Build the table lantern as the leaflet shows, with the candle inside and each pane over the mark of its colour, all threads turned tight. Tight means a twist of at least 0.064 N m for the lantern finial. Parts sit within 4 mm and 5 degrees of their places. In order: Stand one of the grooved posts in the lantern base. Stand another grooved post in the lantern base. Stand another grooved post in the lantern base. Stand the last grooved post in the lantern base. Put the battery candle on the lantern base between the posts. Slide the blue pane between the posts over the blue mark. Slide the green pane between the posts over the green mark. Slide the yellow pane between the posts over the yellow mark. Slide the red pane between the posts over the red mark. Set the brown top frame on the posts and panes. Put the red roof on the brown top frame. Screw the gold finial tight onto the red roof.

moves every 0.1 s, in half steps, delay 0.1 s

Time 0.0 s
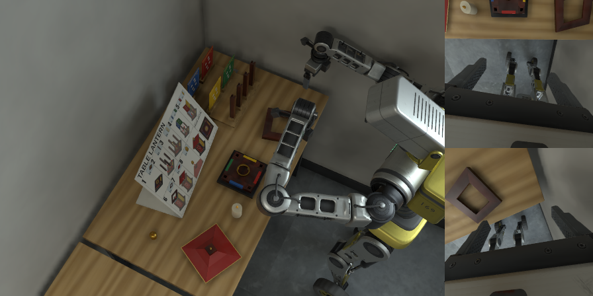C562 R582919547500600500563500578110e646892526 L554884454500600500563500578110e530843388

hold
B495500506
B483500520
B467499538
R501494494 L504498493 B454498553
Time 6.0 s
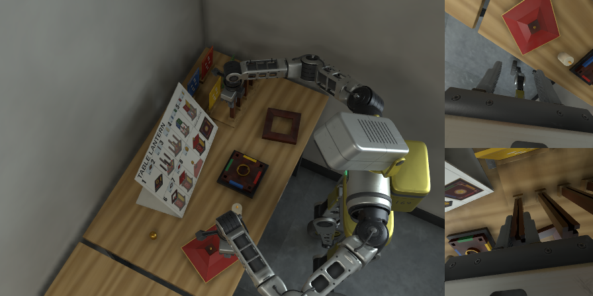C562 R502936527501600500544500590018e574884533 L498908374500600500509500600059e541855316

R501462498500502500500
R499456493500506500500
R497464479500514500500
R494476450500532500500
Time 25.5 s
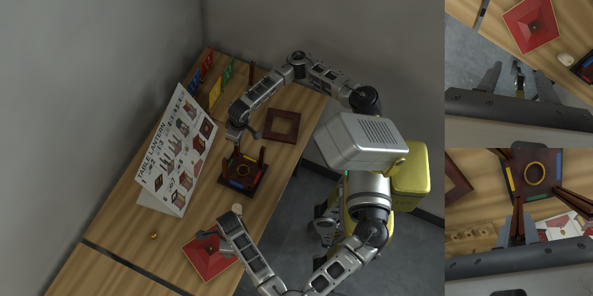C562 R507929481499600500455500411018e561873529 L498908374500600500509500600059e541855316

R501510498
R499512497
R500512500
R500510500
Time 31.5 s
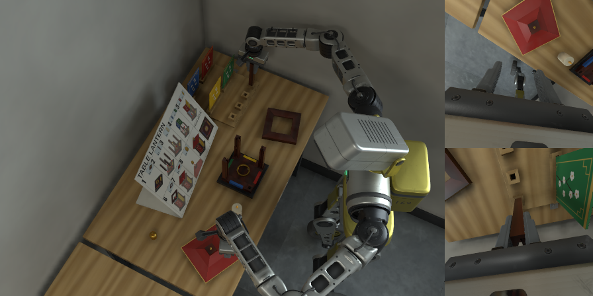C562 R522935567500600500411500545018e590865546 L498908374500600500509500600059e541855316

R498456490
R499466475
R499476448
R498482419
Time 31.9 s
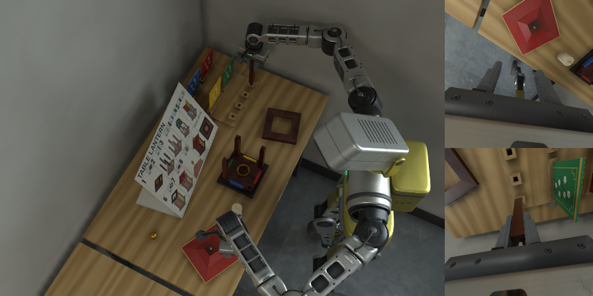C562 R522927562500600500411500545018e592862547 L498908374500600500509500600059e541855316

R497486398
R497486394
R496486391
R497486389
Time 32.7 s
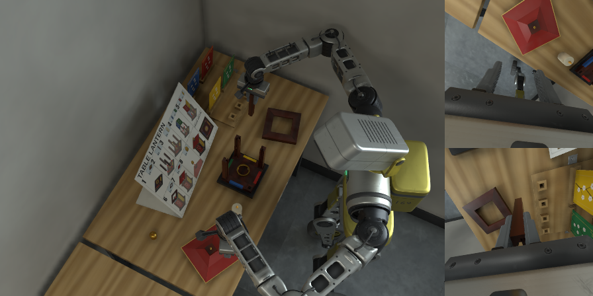C562 R521921515500600500411500545018e586864545 L498908374500600500509500600059e541855316

R496486391
R497484389
R497484389
R496486391
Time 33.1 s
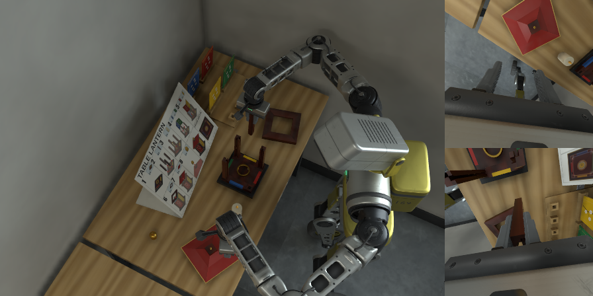C562 R520918492500600500411500545018e574868539 L498908374500600500509500600059e541855316

R496486391e428512451
R497486389e427510444
R497490389e429514436
R496498391e434514431
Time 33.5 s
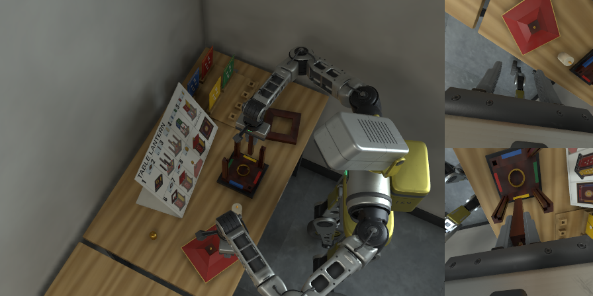C562 R519915468500600500411500545018e559871527 L498908374500600500509500600059e541855316

R496512395
R498526405
R499546430
R499558457
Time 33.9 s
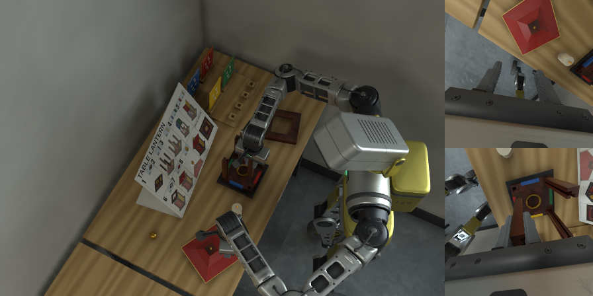C562 R519920448500600501411500545018e549876513 L498908374500600500509500600059e541855316

R501552480
R501536494
R500518500
R499506502
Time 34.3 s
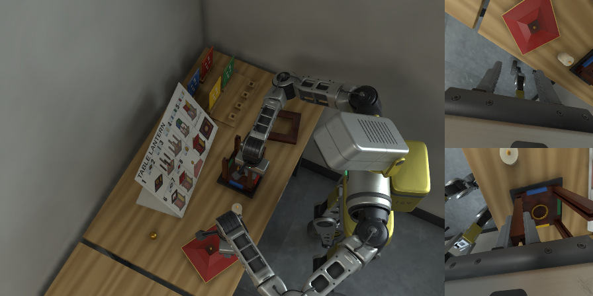C562 R519929446500600500411500545018e549880511 L498908374500600500509500600059e541855316

hold
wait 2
R499502502500498500500
R499504502
R499508502
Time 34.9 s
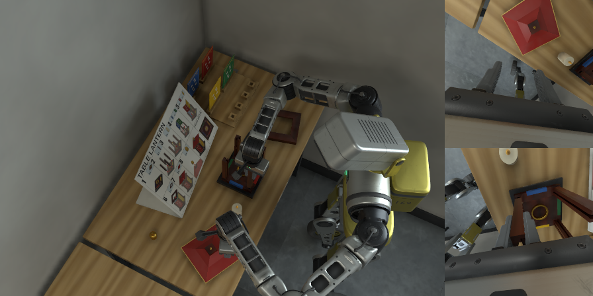C562 R518929446500600500410500544018e549880511 L498908374500600500509500600059e541855316

R500510500
R500512500
R500510500
R500510500
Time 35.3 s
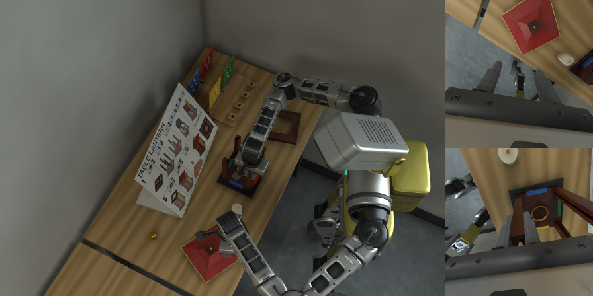C562 R518931446500600500410500544018e550881511 L498908374500600500509500600059e541855316

R500512500
R500512500
R500510500
R500506500
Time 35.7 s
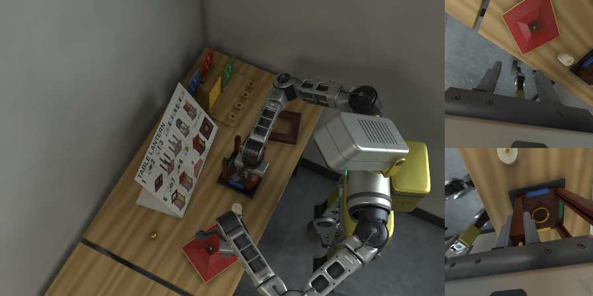C562 R518934446500600500410500544018e550882511 L498908374500600500509500600059e541855316

hold
hold
R500502500500500500523
hold
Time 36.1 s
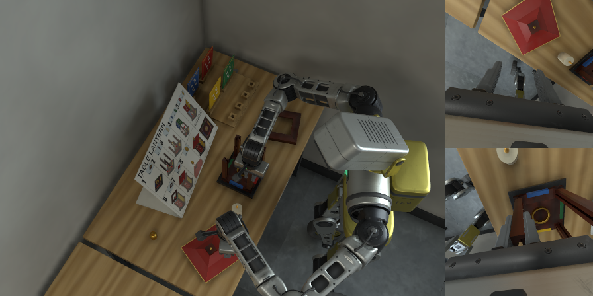C562 R518934446500600500410500544018e550882511 L498908374500600500509500600059e541855316

hold
hold
R500486500
R500464500
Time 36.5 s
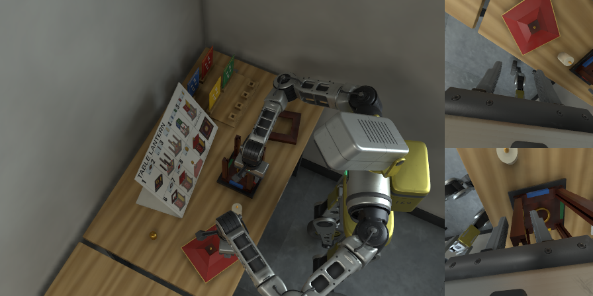C562 R518934446500600500410500544041e550882511 L498908374500600500509500600059e541855316

R500436500
R500414500
R497414496500504500527
R495436488500510500500e480462490
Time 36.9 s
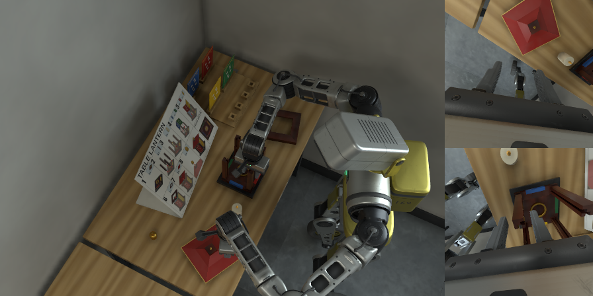C562 R518919446500600500410500544041e547875511 L498908374500600500509500600059e541855316

R487474476501522498500e477464479
R478514462501538498500e478488464
R472552448500550500500e482518451
R469580440500558500500
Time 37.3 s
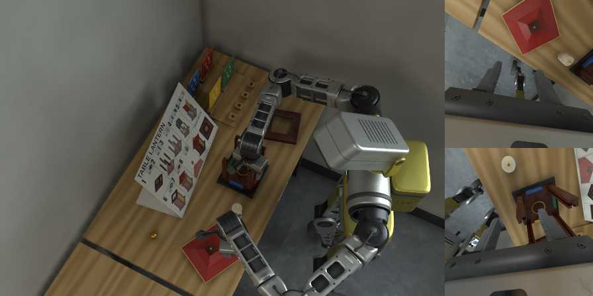C562 R515917440500600500422500562068e543873504 L498908374500600500509500600059e541855316

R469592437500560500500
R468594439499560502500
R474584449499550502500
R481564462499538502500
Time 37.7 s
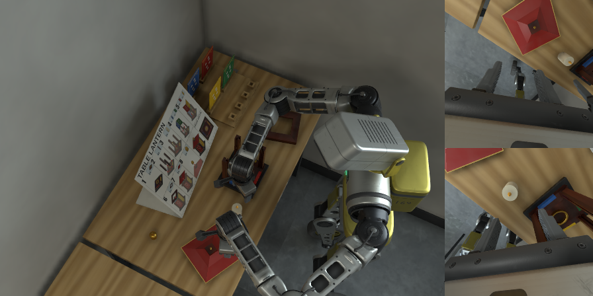C562 R508936427501600500455500589068e542882489 L498908374500600500509500600059e541855316

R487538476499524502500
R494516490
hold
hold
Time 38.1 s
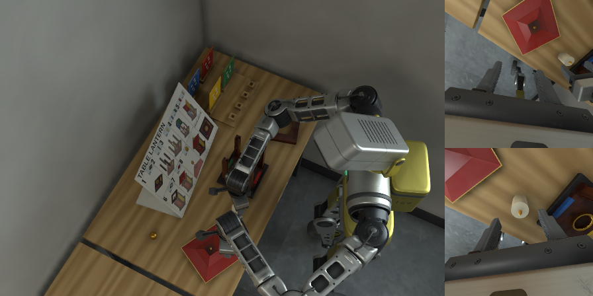C562 R506943423500600500469500595068e542885485 L498908374500600500509500600059e541855316

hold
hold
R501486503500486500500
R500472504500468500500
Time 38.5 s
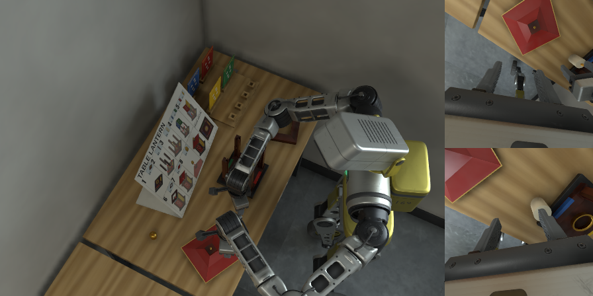C562 R506942423500600500467500595068e542884486 L498908374500600500509500600059e541855316

R499468506499448502500
R498472508499430502500
R499476511499418502500e491472518
R500478509499414502500e493472519
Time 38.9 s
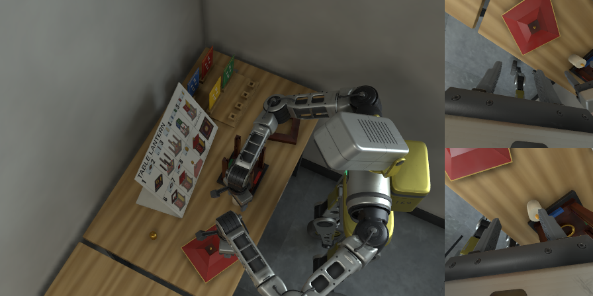C562 R506936424499600499431500572068e540879489 L498908374500600500509500600059e541855316

R499482511499414502500e495478515
R502482510498414499500e496480516
R499482511498414499500e497482514
R499482511497414501500e497480514
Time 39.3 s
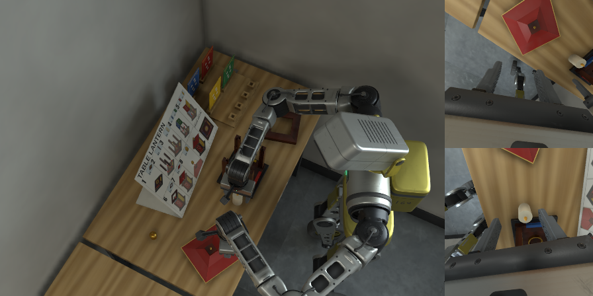C562 R506932427500600498401500517068e539875492 L498908374500600500509500600059e541855316

R502482510497414501500
R502482510498414499500
R501482512498412499500
R501482512498412499500
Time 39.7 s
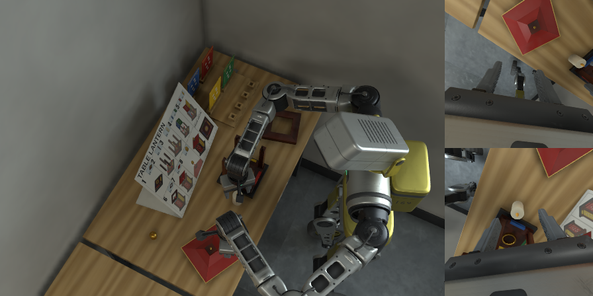C562 R506929428501600496407500462068e539872494 L498908374500600500509500600059e541855316

R501484512498414499500
R501482512498414499500
R501482512499414497500
R501484512501414498500e496480500
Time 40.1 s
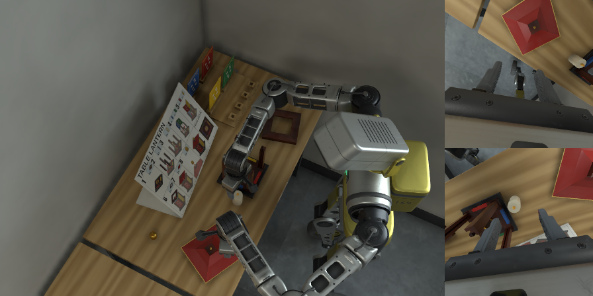C562 R507924431505600497455499410068e538868496 L498908374500600500509500600059e541855316

R501486512501414498500e496478500
R501492512499414497500e497484501
R501506512499420497500
R499524511501428498500
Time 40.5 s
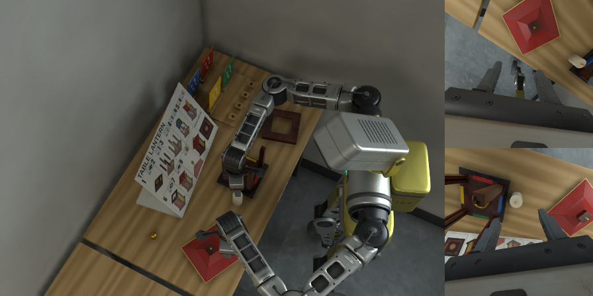C562 R507922433507600501510500400068e538865496 L498908374500600500509500600059e541855316

R500552509500442500500
R500572504500456500500
R500568504500474500500
R499554502500490500500
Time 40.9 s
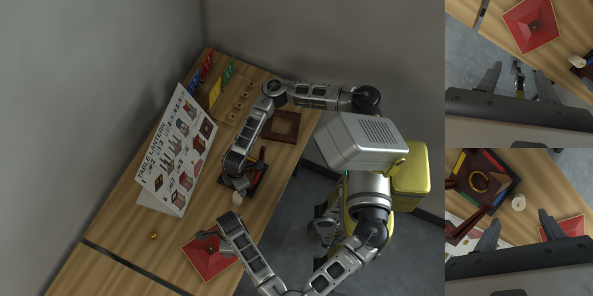C562 R507934435507600504553500415068e539870495 L498908374500600500509500600059e541855316

R500530500500498500500
hold
hold
hold
R500500500
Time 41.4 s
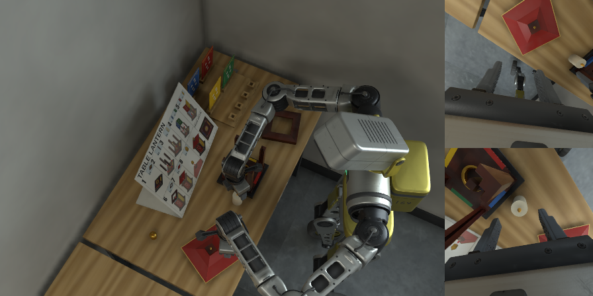C562 R507939436507600504555500417068e539872494 L498908374500600500509500600059e541855316

R500514500
R502538501
R503558499
R500568500
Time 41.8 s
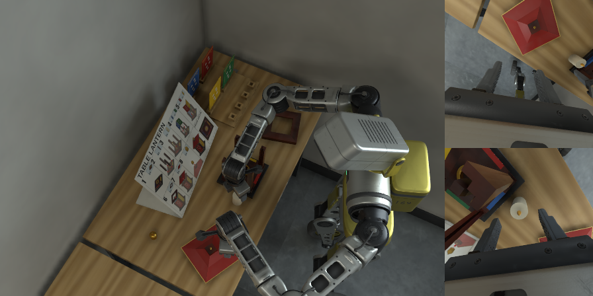C562 R507946436507600504555500417068e540876493 L498908374500600500509500600059e541855316

R500562500
R500542500
R500522500
hold
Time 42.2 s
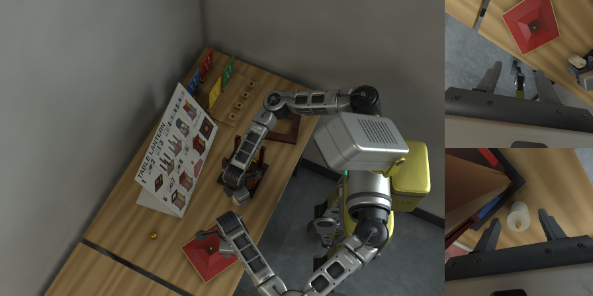C562 R507956436507600504555500417068e541880491 L498908374500600500509500600059e541855316

hold
R500500500500500500460
R500500500500500500460
R500500500500500500460
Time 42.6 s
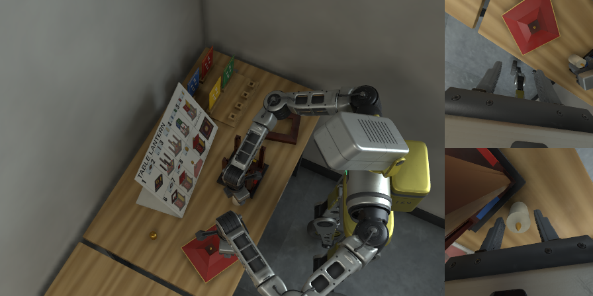C562 R507956436507600504555500417037e541881491 L498908374500600500509500600059e541855316

R500500500500500500490
R500500500500500500490
R500500500500500500490
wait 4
R500476500e494482508
R500450500
R500418500
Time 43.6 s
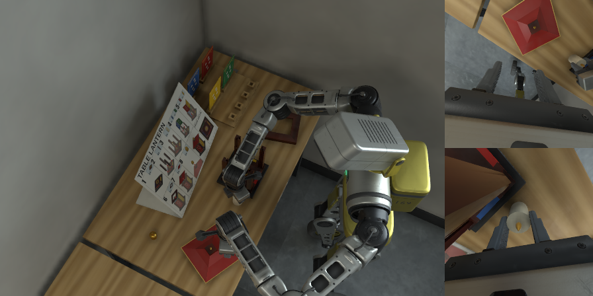C562 R507953436507600504555500417037e540877492 L498908374500600500509500600059e541855316

R500396500500500500500
R499384502500502500500
R502382505500506500500
R503382513500512500500e496440522
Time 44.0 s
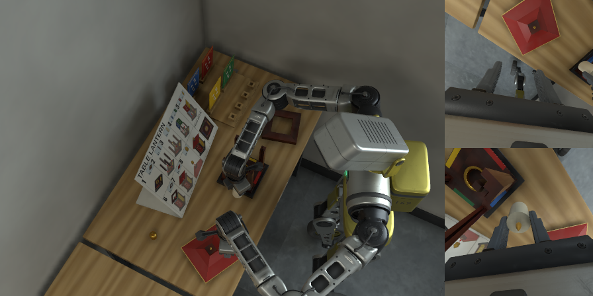C562 R507931436506600504554500416037e538867497 L498908374500600500509500600059e541855316

R504386520501520498500e499440524
R505402530501530498500
R509424540500542500500
R510454552500554500500
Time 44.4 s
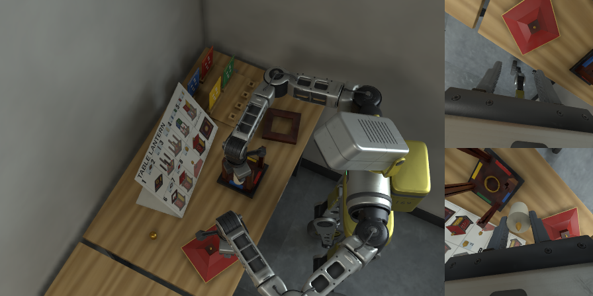C562 R508908441507600503538500408037e539857504 L498908374500600500509500600059e541855316

R511484559500564500500
R514512563500568500500
R513534564500568500500
R511562559501562498500e539526553
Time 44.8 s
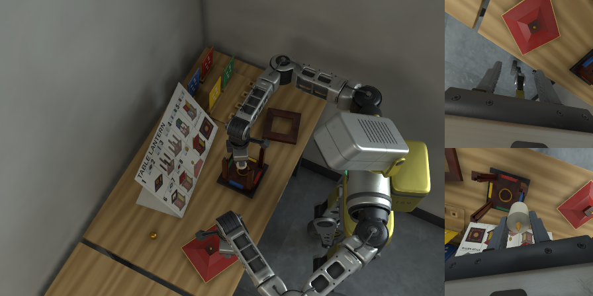C562 R510905452507600500498500400037e544857513 L498908374500600500509500600059e541855316

R509588549501552498500e532530538
R506606532500536500500
R504612520500522500500
R503602513500512500500
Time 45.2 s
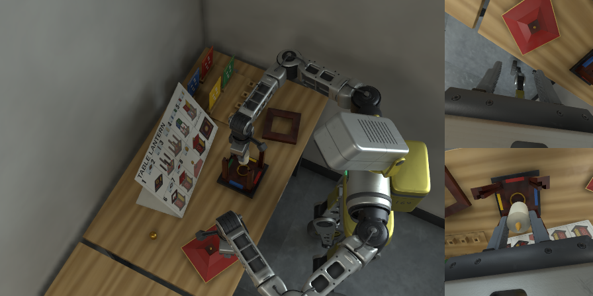C562 R512925463507600497459500409037e552867522 L498908374500600500509500600059e541855316

R502582505
R500556500
R501536498
R500516500
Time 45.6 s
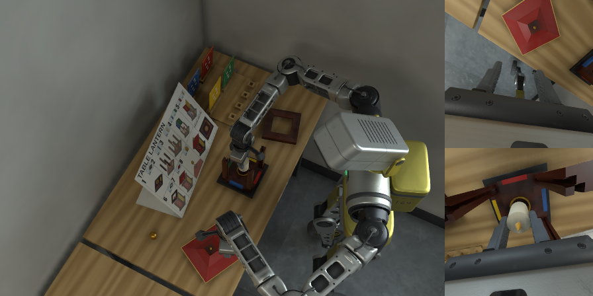C562 R513940464507600497456500410037e553872521 L498908374500600500509500600059e541855316

hold
hold
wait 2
R498500499
R498502499500502500500
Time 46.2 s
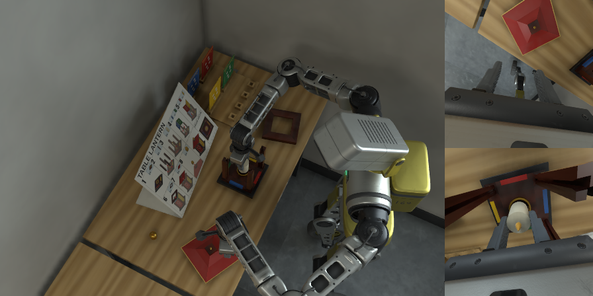C562 R513943464507600497456500410037e553873521 L498908374500600500509500600059e541855316

R499504497
R499508497
R500510500
R500510500
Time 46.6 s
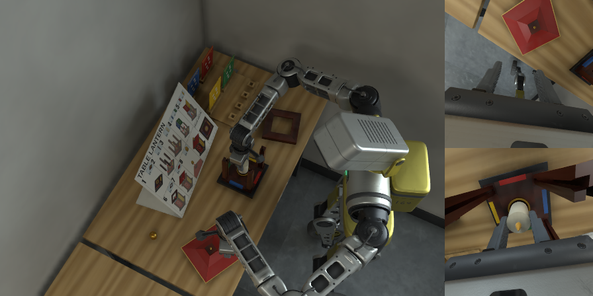C562 R512944463507600496455500411037e553874520 L498908374500600500509500600059e541855316

R500510500
R500510500
R500510500
R500508500
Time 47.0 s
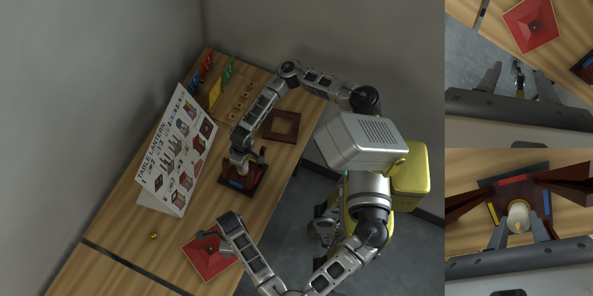C562 R512946464507600496455500411037e553875520 L498908374500600500509500600059e541855316

R500506500
hold
hold
R500502500500500500518
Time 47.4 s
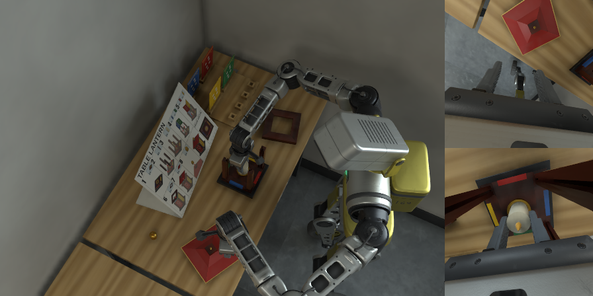C562 R512947464507600496455500411037e553875520 L498908374500600500509500600059e541855316

hold
hold
hold
R500488500
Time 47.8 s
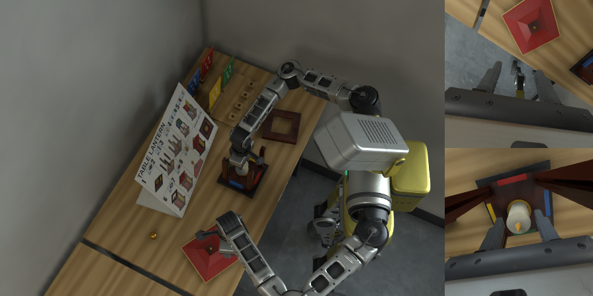C562 R512947464507600496455500411055e553876520 L498908374500600500509500600059e541855316

R500468500
R500442500
R500420500
R500406500e495456511
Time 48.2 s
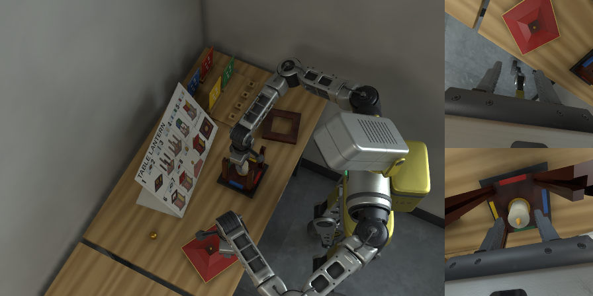C562 R512938464507600496455500411055e553871521 L498908374500600500509500600059e541855316

R500404500e496454512
R500414500e496462507
R500434500e496472503
R500460500500500500500e497480501
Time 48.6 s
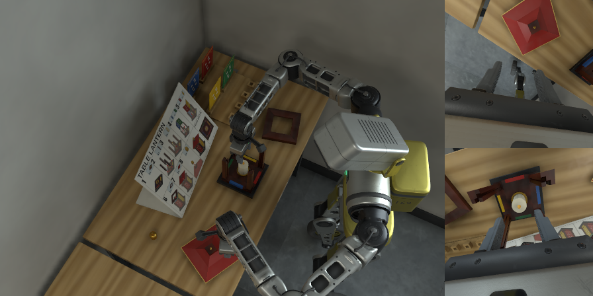C562 R513919464507600496455500411055e552863523 L498908374500600500509500600059e541855316

R500484500
hold
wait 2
R498500499 L500498500
Re498506499 Le500506500
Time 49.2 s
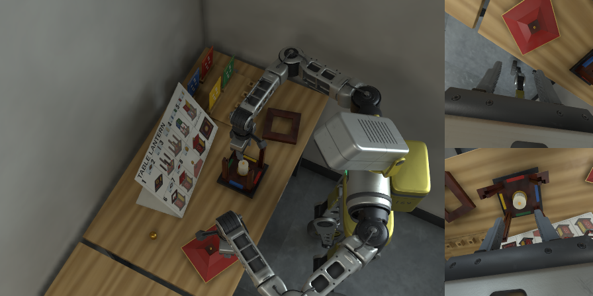C562 R513916464506600496455500411055e552861523 L498908374500600500509500600059e541855316

R500498500e498510499 Le500512500
Re499514502 Le500516500
Re499514502 Le498514499
Re498518499 Le497520501
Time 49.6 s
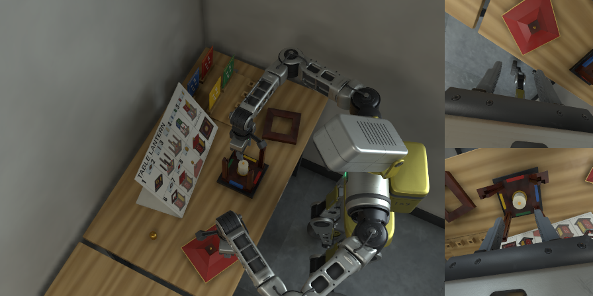C562 R512916464506600496455500411055e552864523 L498908374500600500509500600059e541858316

Re498516499 Le499520502
Re496518498 L500500500e499520502
Re496522498 Le498522504
Re496526498 Le498526504
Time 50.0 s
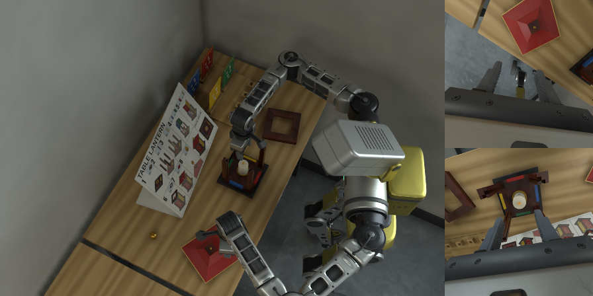C562 R513916464506600497455500411055e552868523 L498908374500600500509500600059e541862316

Re497526496 Le497528505
Re497524496 Le497528505
Re497522496 Le497524505
Re497520496 L500500500e497520505
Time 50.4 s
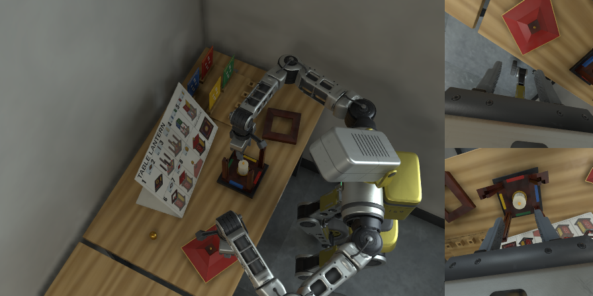C562 R512916464506600496455500411055e551874523 L498908374500600500509500600059e540868317

R500500500e497516496 Le498516504
R500502500e499512497 L500502500e499512502
Re499508497 Le499508502
R500502500
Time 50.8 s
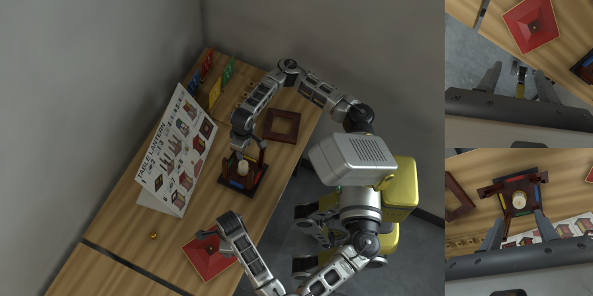C562 R512916464506600496455500411055e551876522 L498908374500600500509500600059e540871318

hold
hold
hold
B502500500
B513500500
